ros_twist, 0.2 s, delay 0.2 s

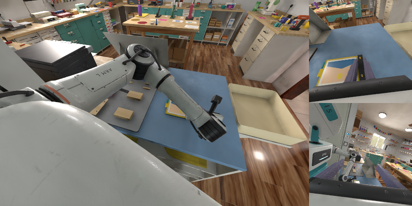R 425 -227 450, 2 100 -7, 99 0 16, 128. L 543 38 28, 76 23 -61, 29 -96 1, 21. Base. Head 34 50. Camera 134 43 471, 54 36 -76, 55 -83 0

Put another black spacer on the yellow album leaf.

right_twist: {linear: {x: 0.000, y: 0.000, z: 0.000}, angular: {x: 0.00, y: 0.00, z: 0.00}}
right_gripper: {position: 0.128}
left_twist: {linear: {x: 0.000, y: 0.000, z: 0.010}, angular: {x: 0.00, y: 0.00, z: 0.00}}
left_gripper: {position: 0.034}
cmd_vel: {linear: {x: 0.000, y: 0.000}, angular: {z: 0.00}}
head: {pan: 0.00, tilt: 0.00}
